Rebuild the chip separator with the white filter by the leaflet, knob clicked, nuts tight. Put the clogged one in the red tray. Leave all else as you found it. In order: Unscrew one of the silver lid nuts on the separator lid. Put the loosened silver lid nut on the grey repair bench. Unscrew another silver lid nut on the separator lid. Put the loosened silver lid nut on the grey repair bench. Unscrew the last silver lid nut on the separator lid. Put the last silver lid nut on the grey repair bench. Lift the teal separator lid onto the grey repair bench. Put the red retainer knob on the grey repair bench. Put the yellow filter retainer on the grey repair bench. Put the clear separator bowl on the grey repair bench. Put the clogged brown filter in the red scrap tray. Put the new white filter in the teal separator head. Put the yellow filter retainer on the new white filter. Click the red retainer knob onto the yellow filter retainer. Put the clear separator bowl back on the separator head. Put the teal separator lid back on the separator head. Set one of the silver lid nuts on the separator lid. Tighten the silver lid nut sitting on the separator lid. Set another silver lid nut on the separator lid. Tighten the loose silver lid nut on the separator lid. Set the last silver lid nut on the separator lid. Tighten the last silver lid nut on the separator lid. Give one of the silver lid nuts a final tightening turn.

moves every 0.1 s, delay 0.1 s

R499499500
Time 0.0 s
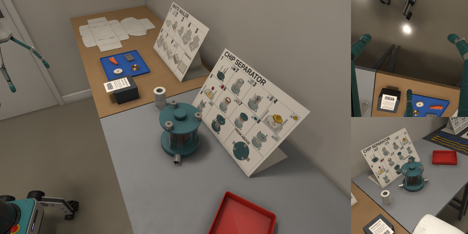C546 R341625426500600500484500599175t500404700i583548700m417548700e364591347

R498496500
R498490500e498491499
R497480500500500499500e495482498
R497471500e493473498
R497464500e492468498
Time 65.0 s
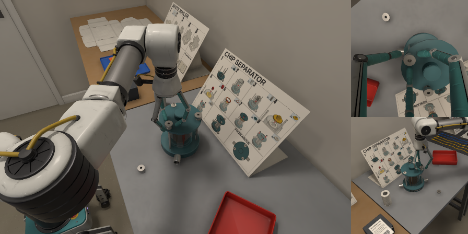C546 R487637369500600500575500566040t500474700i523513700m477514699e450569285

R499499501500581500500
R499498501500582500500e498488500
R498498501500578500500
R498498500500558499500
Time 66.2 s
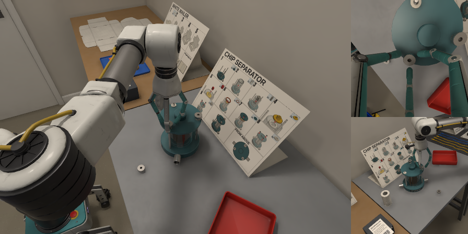C546 R487637369500600500585500447035t500476700i520511700m479513699e450566285

Rt500505500i495497500m504498500
Rt500504500m504497500
Rt500503500
Rt500504499i494496498m504498499
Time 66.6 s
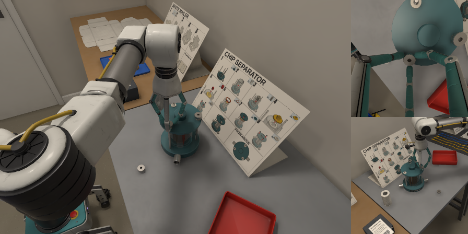C546 R487637369500600500585500447026t500481700i517510700m483510699e450566285

Rt500509497i487493495m509495496
R498499501500496500500t500512496i483491494m513492495
R498498501500475500500t500511496i485491494
R498498500500451500500t500512496i484490494m513492495e500502499
R498498500500432500500
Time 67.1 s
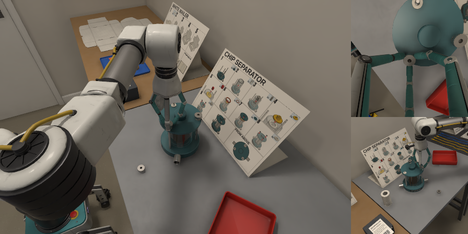C546 R487637370500600500591500458022t500483699i515510699m484509699e450567285

R498498500500423500500i484489493m514492495
R498498500500419500500m515492495
R499498500500418500500t500514495i482487492m517491493e500505499
R499498500500417500500t500516494i479486491m520489492
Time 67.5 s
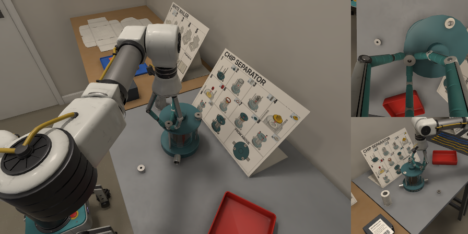C546 R487637370500600500593500537022t500483699i515509699m484509699e450568285

R499498500500417499500t500517494i477484490m522488491
R499498500500417499500e500504500
R499498500500417500500
R499498501500417500500
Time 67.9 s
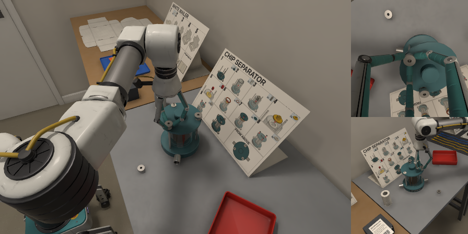C546 R487637369500600500529500596022t500483698i515509699m485509698e450569285

R499498501500417500500e501503502
R499498501500417499500
R498498501500417499500
R498498501500417499500e500504499
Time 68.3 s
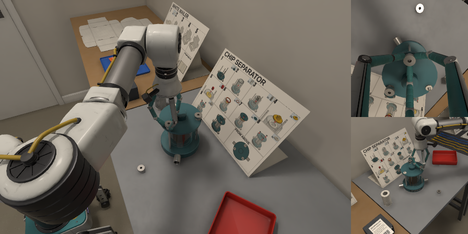C546 R487637369500600500435500576022t500483698i515509699m485509698e450571285

R498498501500417500500
R498498501500417500500
R498498501500418500500e500504499
R498498501500418499500
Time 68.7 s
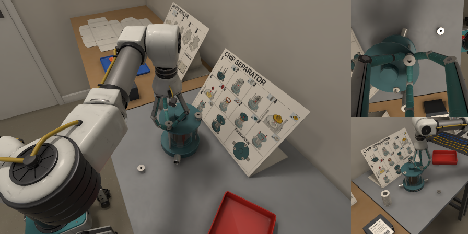C546 R487637369500600500400500508022t500483698i515509699m485509698e451572285

R498498501500417499500
R498498501500417499500e500502499
R498498501500421500500
R498498501500442500500
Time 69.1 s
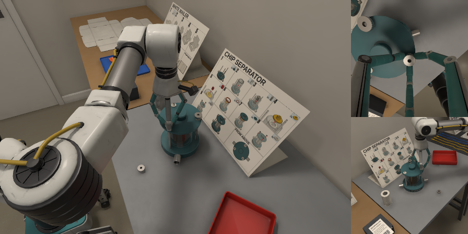C546 R488637369500600500431500428022t500483698i515509699m485509698e451573286

R498498501500466500500
Rt500514495i480487491m518490493
Rt500511497i484489494m514492495
R498498500
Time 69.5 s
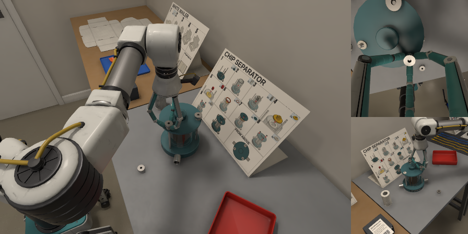C546 R487637370500600500465500406022t500483699i515509699m485509698e451573286

hold
Rt500509497i488491495m511494496
R498498501500501500500t500503499i496497499m504498499
R498498501500502500500t500499500i500501500m500501500
R498498501500504500500i501501500m499501500
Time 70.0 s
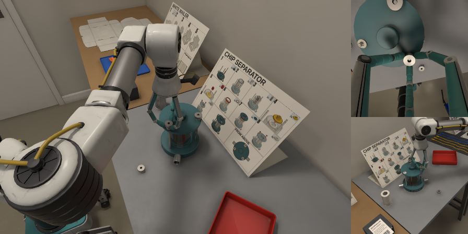C546 R487637369500600500464500407024t500481699i516509700m484510699e451573286

R498498501500509500500t500499500i501501500m498501500
R498498500500528500500t500498500i501501500m498501500
R499499500500550500500t500494500i506503500m495503500e500498500
R499499500500568500500i507504499m496502500
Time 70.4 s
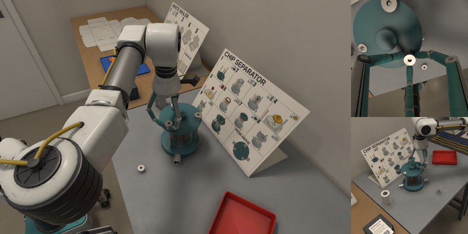C546 R487637370500600500443500418031t500478699i519511700m481512699e451573286

R499499500500577500500i504502499m497501500
R498499500500581500500m498500501e500497500
R498499501499582500500t500499500
R498498501499582500500
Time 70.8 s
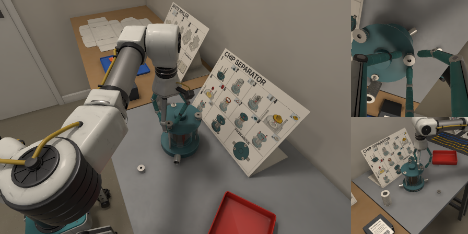C546 R487637369500600500401500488039t500474699i523513699m477513700e451572285

R498499501500582500500e500497500
R499499500500582500500
R499499500500582500500
R499498500500581500500e500495499
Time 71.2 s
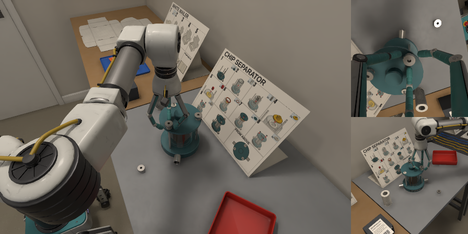C546 R487637369500600500428500569040t500474699i523513699m477513700e451571285

R498498501500581500500
R498498501500582500500
R498499501500582500500e500496501
R499499500500582500500
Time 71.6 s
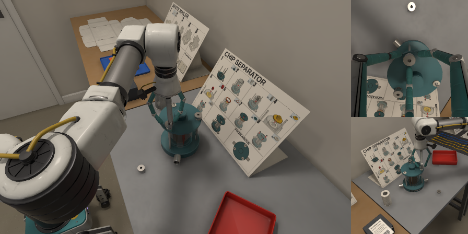C546 R487637370500600500518500598040t500474699i523513699m477513700e450569285

R499499500500582500500
R498499500500582500500e499495499
R498499500500582500500
R499498501500582500500
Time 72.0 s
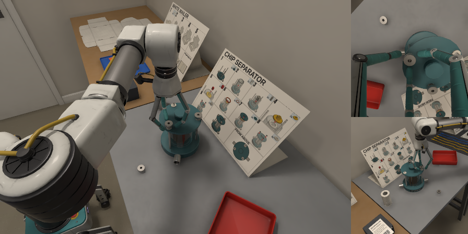C546 R487637369500600500582500558040t500474699i523513699m477513700e450568285

R498498501500582500500
R499498501500582500500e499496499
R499499500500582500500
R499499501500582499500
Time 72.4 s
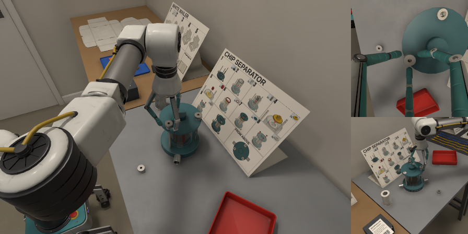C546 R487637369500600500593500463040t500474699i523513699m477513700e450566286

R498499500500578500500e499497498
R498499500500557500500
R498498500500533500500
hold
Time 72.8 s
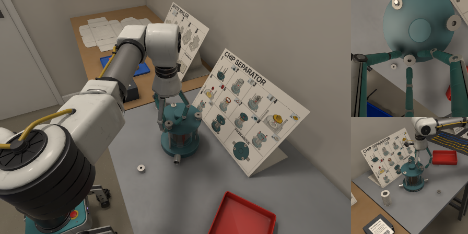C546 R487637369500600500558500418040t500474699i523513699m477513700e450565285

hold
hold
hold
Rt500502501i499499501m503499500
R499499501t500507501i494496501m505498500
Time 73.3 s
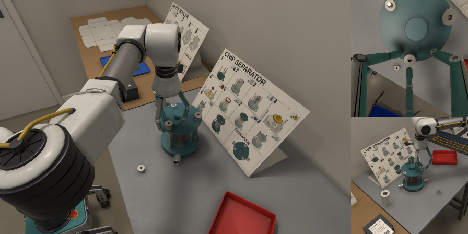C546 R487637369500600500554500416039t500474699i523513699m478513700e450565285

Rt500504500i496498500m505497499
Rt500506500i495497500m505497500
Rt500504499i496498499m504498499
Rt500509497i489494496m510494496
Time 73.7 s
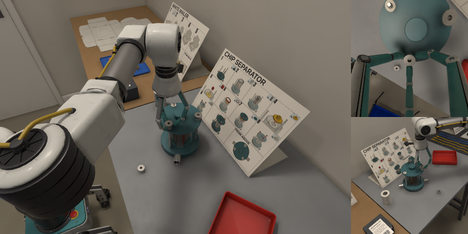C546 R487637369500600500555500416026t500481700i517510700m483510700e450565286

Rt500515495i481489493m518489493
Rt500517494i480488492m520488492
R498498500500496500500
R498498500500476500500i480488492m520489492
R498498500500452500500e500502499
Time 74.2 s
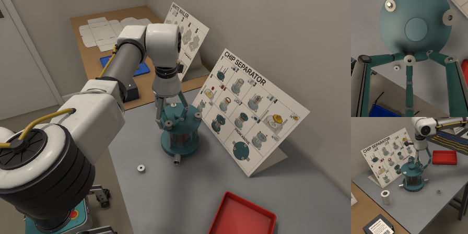C546 R487637369500600500556500417022t500483699i515509699m485508699e450566286

R498498500500432499500t500517495i480487492m521489492
R498498500500423499500t500517494i479486491m521488491
R498498500500419500500m522488491e501506500
R499498501500418500500t500518494i478485491
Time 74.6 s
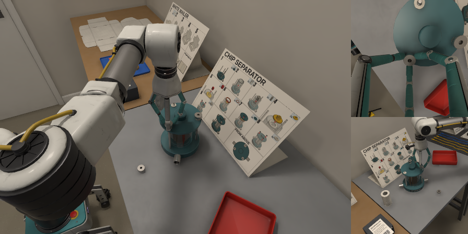C546 R487637369500600500596500472022t500483698i515510699m485508698e450567285

R499498501500417500500
R499498501500417500500
R499498501500417500500
R499498501500417500500
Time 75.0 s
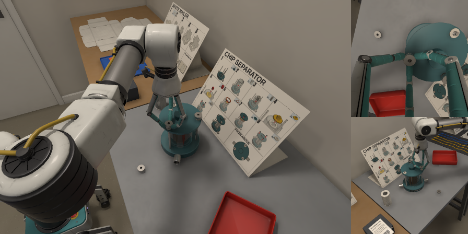C546 R487637369500600500575500566022t500483698i515509699m485508698e450569285

R498498501500417500500
R498498501500418500500e500499499
R498498501500418499500
R498498501500418499500
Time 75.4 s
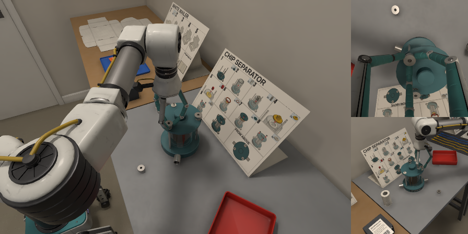C546 R487637369500600500507500600022t500483698i515510699m485508698e450570285

R498498501500417499500e500501499
R498498501499417500500
R498498501499417500500i479484491m523488491
R498498501500417500500e500503499
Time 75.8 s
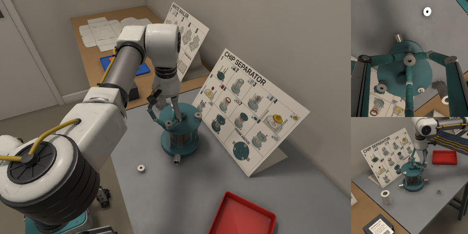C546 R487637369500600500427500569022t500483698i515509699m485508699e451571286

R498498500500417500500
R498498500500417500500
R498498500500417499500
R498498500500417499500e500502499
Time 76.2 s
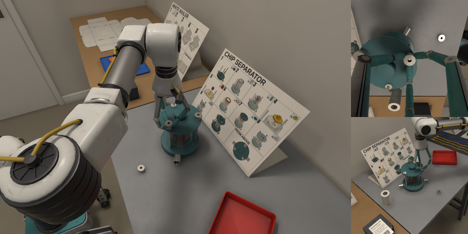C546 R487637370500600500401500486022t500483698i515509699m485509698e451572286

R498498500500418500500
R498498500500422500500
R499498500500442500500
hold
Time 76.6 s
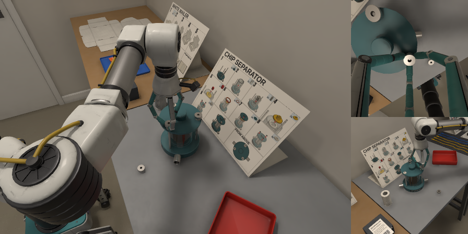C546 R487637370500600500446500416022t500483699i516509699m486509698e451573286

hold
hold
hold
hold
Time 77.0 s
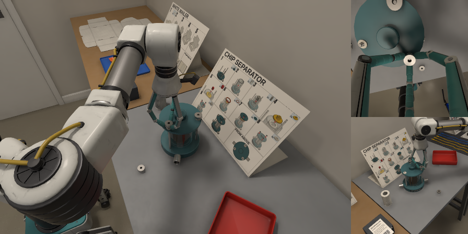C546 R487637370500600500464500407022t500483699i515509699m485509699e451573286

Rt500513496i483489493m517491494
R498498500500502500500t500504499i494496498m506497498
R498498500500503500500t500499500i501500500m499500500
R498498500500509500500t500499500i501501500m499501500
R499498501500527500500t500499500i502501500m499501500
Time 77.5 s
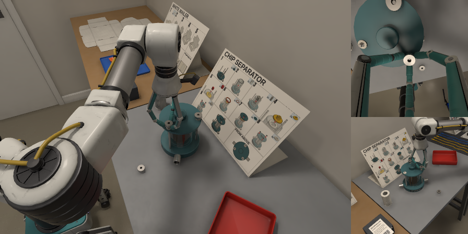C546 R487636369500600500461500408026t500480699i517509699m484509699e451573286

R499499501500549500500t500499500i502501500m498501500e500498500
R499499501500566500500t500495500i505503500m495502500
R498499501500574500500t500494500m495502500
R498498501500577500500m496502500
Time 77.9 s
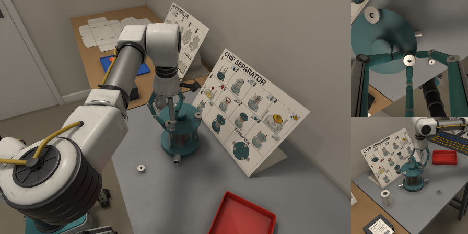C546 R488637369500600500416500446035t500476699i521512699m479512699e451572285

R498498500500578500500
R498499500499578500500
R498499500499578500500
R498499501499578500500e499490499
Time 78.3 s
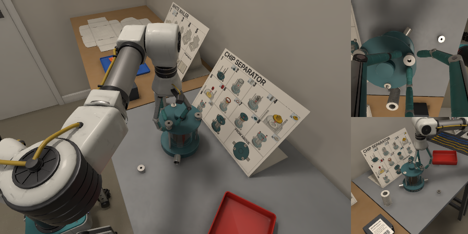C546 R487636369500600500403500526039t500474699i522513699m478513699e451573285

R499499501500579500500
R499498501500579500500
R498499500500579500500e500495499
R499499501500579500500
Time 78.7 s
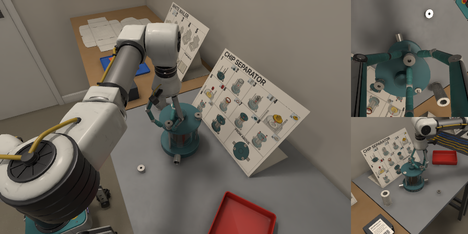C546 R487637369500600500456500590039t500474699i522513699m478513699e450570286

R499498501500578500500
R498498501500578500500
R498498500500578500500e499496499
R498499500500579500500
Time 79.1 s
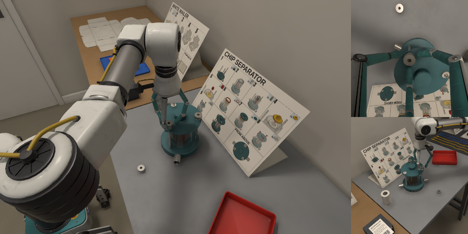C546 R487636369500600500547500588039t500474699i522513699m478513699e450569286

R499499500500579500500
R499499500500579500500e499495499
R499499500500579500500
R498499501500578500500
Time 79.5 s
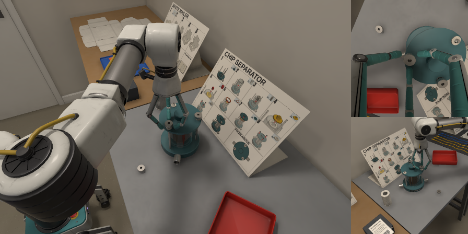C546 R488637369500600500595500532039t500474699i522513699m478513699e450567285

R498498501500578500500e499495499
R498498501500578500500
R499498501500575499500
R498499500500555499500
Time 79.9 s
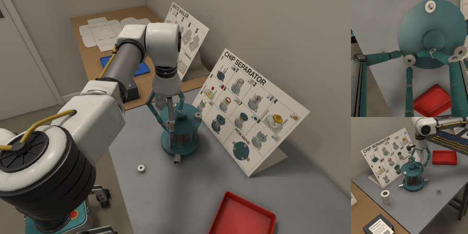C546 R487636370500600500583500444039t500474699i522513699m478513699e450566286

R498499500500532500500
R499499500500514500500
hold
hold
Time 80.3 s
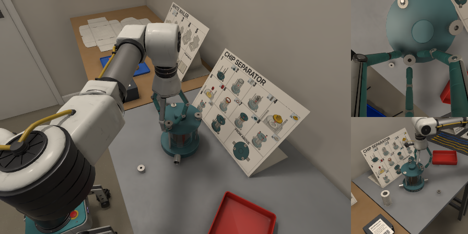C546 R487636369500600500570500429039t500474699i522513699m478513699e450566285

hold
Rt500502500i498499500m502499500
Rt500504500i496498500m504498500
hold
Rt500504500i496498500m504498500
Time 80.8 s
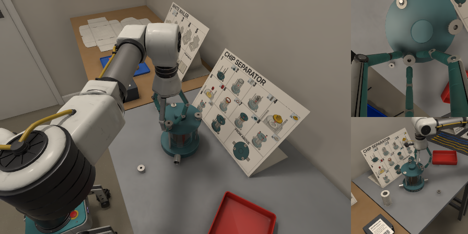C546 R488636369500600500570500429031t500478699i519511699m481511699e450566285

Rt500504500i496498500m503498500
Rt500504500m503498500
Rt500502500m502499500
Rt500508497i489493496m511494496
Rt500515495i480488492m520489492
Rt500518494i477486490m523487491
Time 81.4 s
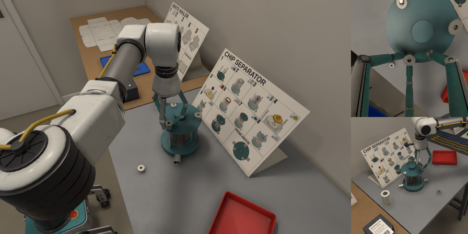C546 R487637369500600500570500429022t500482698i515509699m485509699e450566285

R498498501500496500500
R498498501500477500500m521488491
R498498501500454500500e500500500
R498498501500436500500
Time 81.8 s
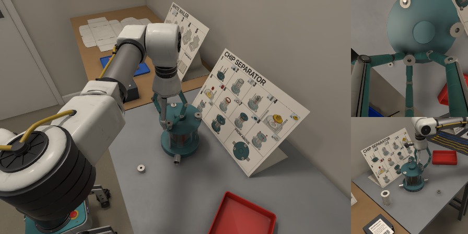C546 R487637369500600500587500451022t500482698i515509699m485508698e450566285

R498498501500427500500
R498498501500424500500
R498498500500423500500e500506498
R498498500500422500500
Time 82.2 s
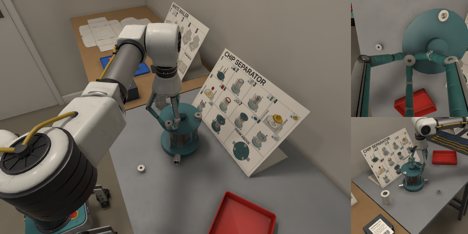C546 R487637369500600500598500519022t500482698i515510699m485508698e450567286

R498498500500422500500
R498498500500422500500e500503499
R498498500500422500500t500516494i479485490m522489491
R498498501500422500500
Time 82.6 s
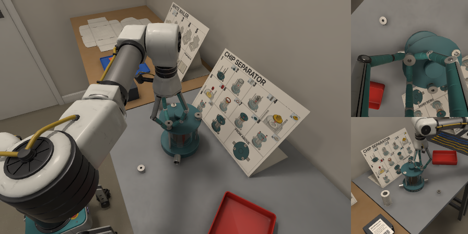C546 R487636369500600500551500586022t500483698i515510699m485509699e450568285

R498498501500422500500
R498498501500422500500e501503500
R498498500500422499500
R498498500500422499500
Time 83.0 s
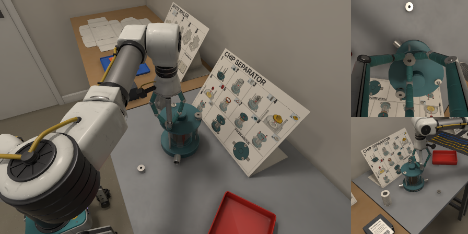C546 R487636370500600500460500592022t500482698i515509699m485509699e450570285

R498498500500422499500
R498498500500422500500e500502499
R498498500500423500500
R499498500499423500500
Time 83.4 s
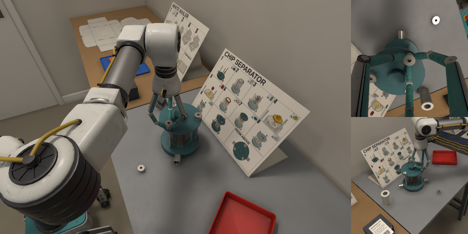C546 R487636369500600500409500542022t500482698i514509699m485509699e450571285

R498498501500422499500
R499498501500422499500t500516495i479484491e500503499
R498498500500422500500
R499498500500422500500
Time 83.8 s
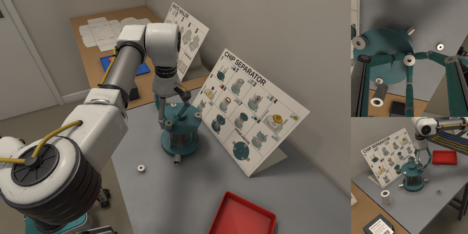C546 R487636369500600500408500460022t500482698i515509699m485509698e451572285

R499498501500426500500
R499498501500445500500
R498496500
R498495500
